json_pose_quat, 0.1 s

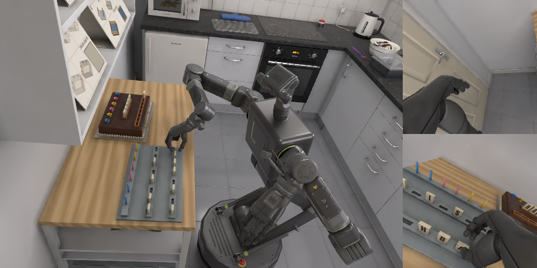R 448 -106 76, 8 19 -98, 97 -26 3, 20, tips 15 29 125, 24 64 126, 6 64 125, -10 41 66, -22 39 60. L 343 433 258, 0 -1 -100, -91 -42 0, 96, tips 15 12 123, 21 -106 124, 4 -106 125, -13 -107 122, -28 -104 102. Base. Camera 726 831 999, -30 -71 -64, -95 28 12
{"right": {"position": [0.448, -0.106, 0.076], "rotation": [0.050, -0.787, -0.607, -0.092], "gripper": 0.020, "thumb": [0.015, 0.029, 0.125], "index": [0.024, 0.064, 0.126], "middle": [0.006, 0.064, 0.125], "ring": [-0.010, 0.041, 0.066], "little": [-0.022, 0.039, 0.060]}, "left": {"position": [0.343, 0.433, 0.258], "rotation": [0.004, 0.843, -0.538, 0.003], "gripper": 0.096, "thumb": [0.015, 0.012, 0.123], "index": [0.021, -0.106, 0.124], "middle": [0.004, -0.106, 0.125], "ring": [-0.013, -0.107, 0.122], "little": [-0.028, -0.104, 0.102]}, "base": [0.000, 0.000, 0.000]}

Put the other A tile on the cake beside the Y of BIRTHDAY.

{"right": {"position": [0.449, -0.107, 0.068], "little": [-0.021, 0.039, 0.060]}}
